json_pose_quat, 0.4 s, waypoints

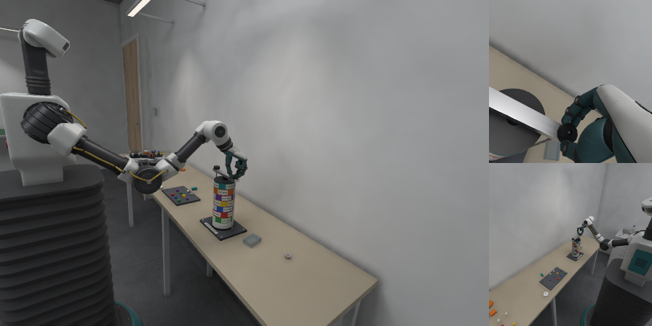R 621 -318 291, 0 0 -100, 100 -9 0, 20, tips 10 29 124, 24 61 124, 7 66 125, -10 41 57, -22 41 51. Base. Camera 56 -1110 609, 59 76 -26, 80 -60 7
{"arm": {"position": [0.621, -0.318, 0.291], "rotation": [0.001, -0.737, -0.675, 0.000], "gripper": 0.020, "thumb": [0.010, 0.029, 0.124], "index": [0.024, 0.061, 0.124], "middle": [0.007, 0.066, 0.125], "ring": [-0.010, 0.041, 0.057], "little": [-0.022, 0.041, 0.051]}, "base": [0.000, 0.000, 0.000]}

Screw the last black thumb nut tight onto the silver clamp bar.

{"arm": {"position": [0.621, -0.321, 0.295], "rotation": [0.001, -0.743, -0.670, 0.001], "gripper": 0.018, "thumb": [0.010, 0.028, 0.124], "index": [0.024, 0.063, 0.124], "middle": [0.007, 0.067, 0.125], "ring": [-0.011, 0.042, 0.057], "little": [-0.021, 0.041, 0.052]}}
